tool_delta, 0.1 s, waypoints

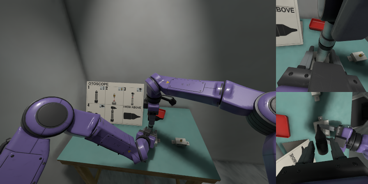R 73 423 398, 0 100 0, -9 0 -100, 46. L 76 538 405, 36 46 81, 92 0 -40, 48. Camera 616, 0 54 84, 100 0 0

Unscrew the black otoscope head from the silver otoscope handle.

R499500500500499500460 L500500500500500500460
